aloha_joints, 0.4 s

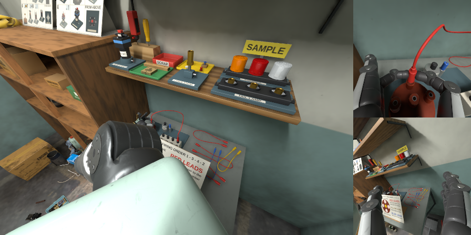R joints -16 51 51 142 -53 29 -165, 408 -222 575, 51 86 -7, 80 -50 -34, 126, tips 0 -75 145, 23 74 147, 0 74 147, -23 74 147. L joints -36 32 53 62 -34 31 120, 269 782 122, 91 29 -29, 32 -95 6, 8, tips 0 14 127, 23 -84 143, 0 -12 129, -23 -89 140. Torso joints 938. Base. Head 61 43. Camera 92 73 810, 35 64 -68, 88 -48 0
[-0.635, 0.553, 0.927, 1.084, -0.588, 0.535, 2.089, 0.06, 0.000, 0.014, 0.127, 0.023, -0.084, 0.143, 0.000, -0.012, 0.129, -0.023, -0.089, 0.140, -0.271, 0.893, 0.894, 2.477, -0.930, 0.509, -2.884, 1.00, 0.000, -0.075, 0.145, 0.023, 0.074, 0.147, 0.000, 0.074, 0.147, -0.023, 0.074, 0.147, 0.938, 0.000, 0.000, 0.000, 1.067, 0.752]

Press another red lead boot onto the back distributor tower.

[-0.631, 0.554, 0.923, 1.076, -0.589, 0.532, 2.088, 0.00, 0.000, -0.001, 0.118, 0.023, -0.088, 0.140, 0.000, 0.012, 0.112, -0.023, -0.089, 0.140, -0.270, 0.893, 0.895, 2.478, -0.930, 0.509, -2.882, 1.00, 0.000, -0.075, 0.145, 0.023, 0.074, 0.147, 0.000, 0.074, 0.147, -0.023, 0.074, 0.147, 0.938, 0.000, 0.000, 0.000, 1.065, 0.751]
